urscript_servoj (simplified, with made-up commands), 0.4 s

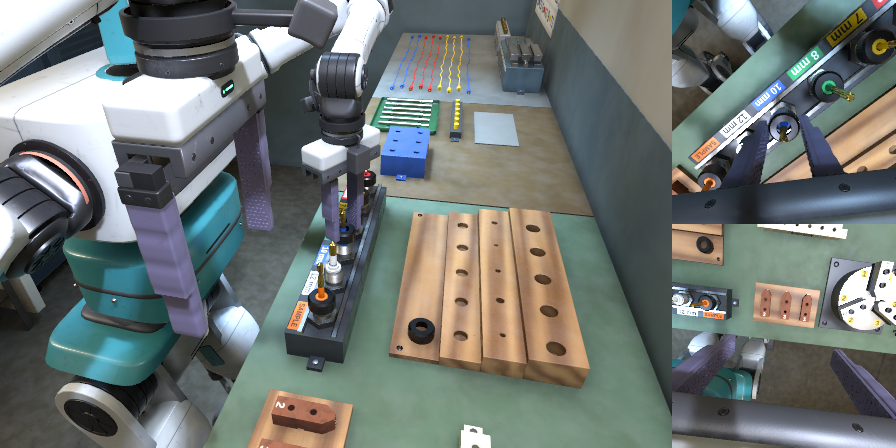R joints 140 57 -95 113 -48 112 -117, 307 -256 328, 0 0 -100, 0 -100 0, 128. L joints 115 34 -103 128 -72 79 59, 317 105 118, 0 0 -100, 51 86 0, 42. Torso joints 344. Base. Camera 479 -535 581, -22 79 -57, 97 25 -2
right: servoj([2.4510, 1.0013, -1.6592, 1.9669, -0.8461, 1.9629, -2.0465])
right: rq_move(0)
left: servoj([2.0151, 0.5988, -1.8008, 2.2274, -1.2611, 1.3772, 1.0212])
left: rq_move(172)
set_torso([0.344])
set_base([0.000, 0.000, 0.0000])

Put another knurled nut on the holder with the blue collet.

left: servoj([1.9863, 0.5976, -1.8183, 2.2374, -1.3035, 1.3597, 1.0094])
left: rq_move(190)
